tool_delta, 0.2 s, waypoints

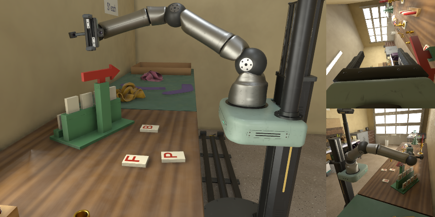R -272 -4 909, 12 1 -99, 1 100 1, 100. Base. Camera 374, 0 30 96, 100 0 0

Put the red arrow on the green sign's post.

R500483496501500500500 B500500500
